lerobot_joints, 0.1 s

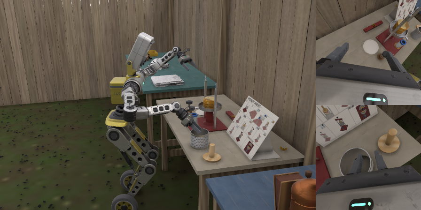R joints 35 80 -38 114 -131 55 49, 506 -410 138, 71 -10 -69, -15 -99 0, 36. L joints 61 77 -23 93 -77 83 -19, 479 403 350, 62 -43 -66, -57 -82 0, 110. Torso joints 314. Base. Camera 413 -2215 946, -8 94 -33, 100 8 -3
{"right_j1.pos": 34.5, "right_j2.pos": 80.4, "right_j3.pos": -38.5, "right_j4.pos": 114.0, "right_j5.pos": -131.3, "right_j6.pos": 55.3, "right_j7.pos": 48.6, "right_grip.pos": 33, "left_j1.pos": 61.1, "left_j2.pos": 76.9, "left_j3.pos": -22.8, "left_j4.pos": 92.6, "left_j5.pos": -77.5, "left_j6.pos": 83.3, "left_j7.pos": -19.1, "left_grip.pos": 100, "t1.pos": 314.1, "forward.pos": 0.0, "left.pos": 0.0, "turn_left.pos": 0.0}

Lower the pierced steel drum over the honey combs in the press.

{"right_j1.pos": 34.0, "right_j2.pos": 79.7, "right_j3.pos": -38.9, "right_j4.pos": 113.3, "right_j5.pos": -132.3, "right_j6.pos": 55.1, "right_j7.pos": 48.6, "right_grip.pos": 33, "left_j1.pos": 61.2, "left_j2.pos": 76.8, "left_j3.pos": -22.9, "left_j4.pos": 92.6, "left_j5.pos": -77.6, "left_j6.pos": 83.3, "left_j7.pos": -19.0, "left_grip.pos": 100, "t1.pos": 314.1, "forward.pos": 0.0, "left.pos": 0.0, "turn_left.pos": 0.0}
